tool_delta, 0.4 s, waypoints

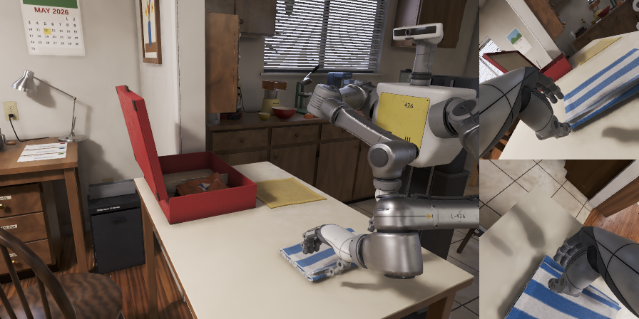R 401 456 777, -21 90 39, 42 45 -79, 36, tips 14 25 134, 25 77 136, 6 77 136, -11 78 132. L 212 456 658, -21 90 39, 42 45 -79, 49, tips 13 -18 134, 25 -84 136, 7 -84 135, -11 -84 132. Base. Camera 522, 1 30 95, 100 -3 0

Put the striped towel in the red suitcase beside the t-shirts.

R507457453475501504501t500500501i500500500m500500500r500500500 L514489449475500500501t500500500i500500500m500499500r500500500 B500500500
